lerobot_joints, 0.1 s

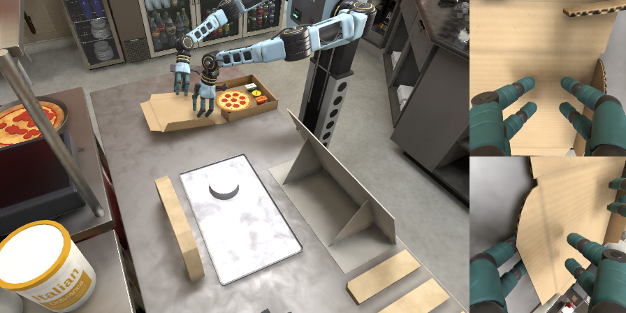R joints 56 31 -64 60 95 -44 -72, 654 -122 40, 40 61 -69, 3 74 67, 46, tips 19 -31 132, 19 31 131, -19 31 131, -19 -31 131. L joints 88 8 -113 58 85 -58 -36, 626 47 51, 31 -1 -95, 4 100 0, 30, tips 19 23 131, 19 -23 131, -19 -22 131, -19 23 131. Torso joints 758. Base. Camera 945 963 811, -31 -60 -73, -89 46 0
{"right_j1.pos": 55.5, "right_j2.pos": 30.9, "right_j3.pos": -64.0, "right_j4.pos": 59.7, "right_j5.pos": 95.1, "right_j6.pos": -44.5, "right_j7.pos": -71.5, "right_grip.pos": 41, "right_thumb_x.pos": 18.8, "right_thumb_y.pos": -31.0, "right_thumb_z.pos": 131.7, "right_index_x.pos": 18.6, "right_index_y.pos": 31.0, "right_index_z.pos": 131.2, "right_middle_x.pos": -18.6, "right_middle_y.pos": 30.7, "right_middle_z.pos": 130.9, "right_ring_x.pos": -18.6, "right_ring_y.pos": -31.5, "right_ring_z.pos": 130.7, "left_j1.pos": 87.7, "left_j2.pos": 7.7, "left_j3.pos": -112.6, "left_j4.pos": 57.8, "left_j5.pos": 85.2, "left_j6.pos": -57.8, "left_j7.pos": -36.5, "left_grip.pos": 27, "left_thumb_x.pos": 18.6, "left_thumb_y.pos": 23.2, "left_thumb_z.pos": 131.0, "left_index_x.pos": 18.6, "left_index_y.pos": -23.1, "left_index_z.pos": 130.7, "left_middle_x.pos": -18.6, "left_middle_y.pos": -22.2, "left_middle_z.pos": 130.5, "left_ring_x.pos": -18.6, "left_ring_y.pos": 23.4, "left_ring_z.pos": 130.7, "t1.pos": 757.6, "forward.pos": 0.0, "left.pos": 0.0, "turn_left.pos": 0.0}

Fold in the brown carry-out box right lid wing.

{"right_j1.pos": 55.7, "right_j2.pos": 30.8, "right_j3.pos": -64.1, "right_j4.pos": 59.8, "right_j5.pos": 94.9, "right_j6.pos": -44.6, "right_j7.pos": -71.2, "right_grip.pos": 40, "right_thumb_x.pos": 18.8, "right_thumb_y.pos": -30.3, "right_thumb_z.pos": 131.6, "right_index_x.pos": 18.6, "right_index_y.pos": 31.3, "right_index_z.pos": 131.2, "right_middle_x.pos": -18.6, "right_middle_y.pos": 31.0, "right_middle_z.pos": 130.9, "right_ring_x.pos": -18.6, "right_ring_y.pos": -31.5, "right_ring_z.pos": 130.7, "left_j1.pos": 82.8, "left_j2.pos": 5.3, "left_j3.pos": -113.1, "left_j4.pos": 52.5, "left_j5.pos": 83.7, "left_j6.pos": -54.7, "left_j7.pos": -37.8, "left_grip.pos": 27, "left_thumb_x.pos": 18.6, "left_thumb_y.pos": 23.5, "left_thumb_z.pos": 130.9, "left_index_x.pos": 18.6, "left_index_y.pos": -23.5, "left_index_z.pos": 130.5, "left_middle_x.pos": -18.6, "left_middle_y.pos": -23.3, "left_middle_z.pos": 130.7, "left_ring_x.pos": -18.6, "left_ring_y.pos": 23.5, "left_ring_z.pos": 130.7, "t1.pos": 757.7, "forward.pos": 0.0, "left.pos": 0.0, "turn_left.pos": 0.0}
